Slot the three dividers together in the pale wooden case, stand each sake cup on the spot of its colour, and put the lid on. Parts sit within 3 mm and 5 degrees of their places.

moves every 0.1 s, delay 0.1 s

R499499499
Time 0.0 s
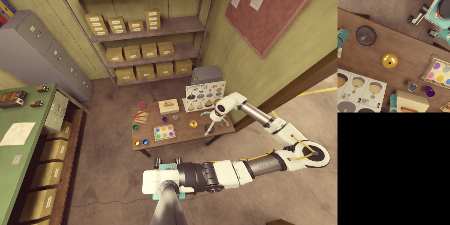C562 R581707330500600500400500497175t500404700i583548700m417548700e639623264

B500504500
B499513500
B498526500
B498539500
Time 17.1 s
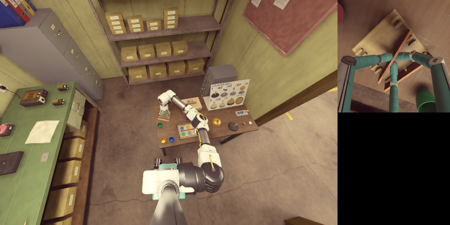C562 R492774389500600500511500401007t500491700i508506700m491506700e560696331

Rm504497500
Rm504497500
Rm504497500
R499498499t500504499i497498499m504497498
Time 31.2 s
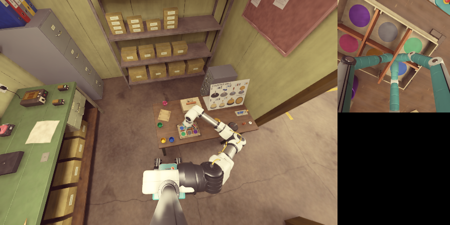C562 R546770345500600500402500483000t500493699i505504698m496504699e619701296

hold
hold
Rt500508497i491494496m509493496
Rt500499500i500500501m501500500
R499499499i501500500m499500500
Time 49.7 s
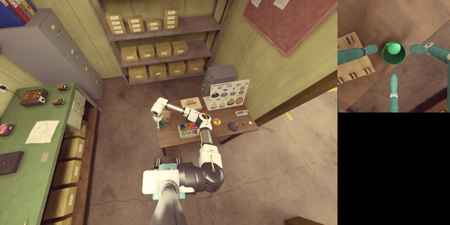C562 R480764357500600500410500457067t500460700i535520699m465520700e566694331

R500522498t500505500i496498500m504497500
R500516499t500505500i496498500m505498500
R499508499t500505500i496498500m505498500
Rt500506500i496498500m505498500
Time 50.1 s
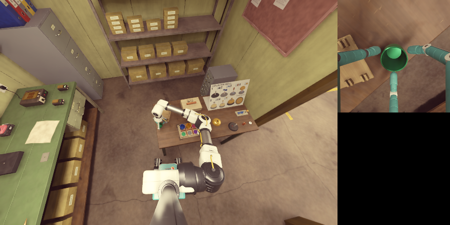C562 R481771356500600500410500457054t500467700i530517699m471517700e566697330

Rt500506500i496498500m505497500
Rt500506500i496497500m505497500
Rt500501500i496497500m500499500
Rt500503499i496498499m504497499
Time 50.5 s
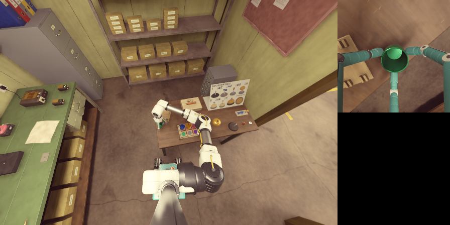C562 R481771356500600500410500457047t500472700i527516700m474516700e566697330

Rt500508498i491495498m510494497
R499498499t500513496i487492496m516491495
R499490499i487492496
R500479499t500511497i486492496
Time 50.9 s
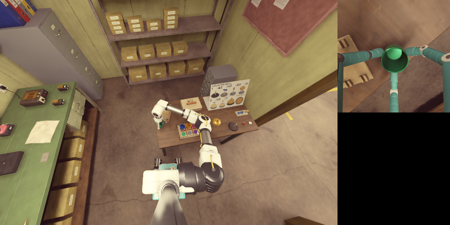C562 R481770356500600500410500457044t500473699i526515699m475515699e566696330

R503464498
R509454495
R523453491i486491496
R537461486
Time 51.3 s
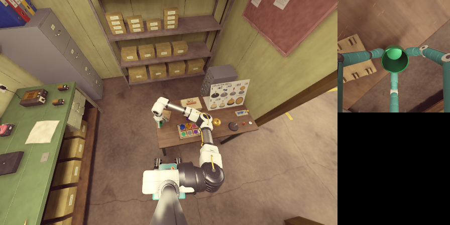C562 R483759355500600500410500457044t500473699i526516699m475515699e568693331

R550476481
R556488479e557493484
R559496477
R559499477
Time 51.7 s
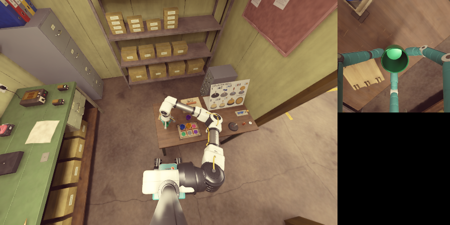C562 R502751349499600501410500457044t500473699i526515699m475515699e588688327

R559499477
R558499477
R558500478
R557503478
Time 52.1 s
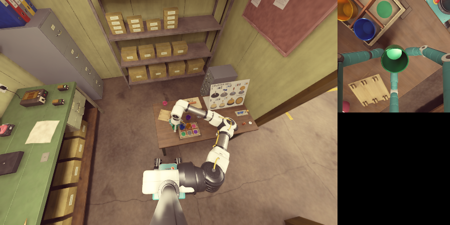C562 R522751341499600500410500457044t500473699i526515699m475515699e607686316

R551512480
R543522483
R528527488
R514525494
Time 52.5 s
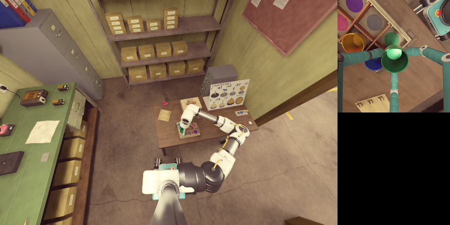C562 R538758336500600500410500457044t500473699i526515699m475515699e620686304

R504516497
R500508499
hold
hold
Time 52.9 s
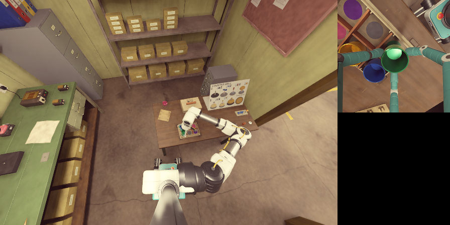C562 R539762335500600500410500457044t500473699i526515699m475515699e621687302

hold
R499509499
R500519500
R500522499
R500516500
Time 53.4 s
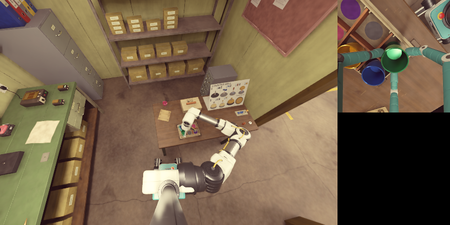C562 R540767335500600500410500457044t500473699i526515699m475515699e621689301

R499508499
Rt500510498i485492496m514490496
hold
hold
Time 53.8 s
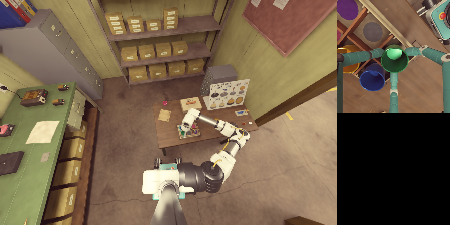C562 R540769336500600500410500457044t500473699i525515699m475515699e621690301

R499499499t500505499i493496498m507496498
Rt500501500i501500500m500501500
Rt500499500m499501500
R499498499t500499500i501501500m499501500
Rt500498500i502501500m499501500
R499496499t500497500i502501500m498501500
R500488500t500491500i507504500m493504500e504492500
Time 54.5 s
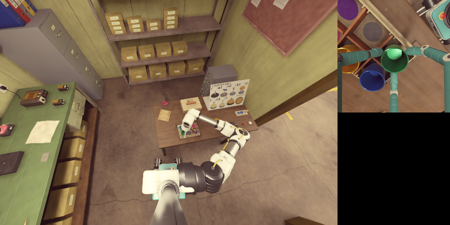C562 R540769335500600500410500457050t500470699i528517699m473516699e621690301

R502479502t500490500i507504500m492504500e505488501
R511472512
R521470523
R532475535t500499500i501500500
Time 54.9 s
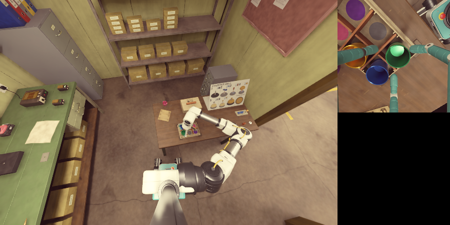C562 R543761339500600500410500457068t500460699i535521699m465520699e623685301

R538483541
R541490545
R542495546
R543498546
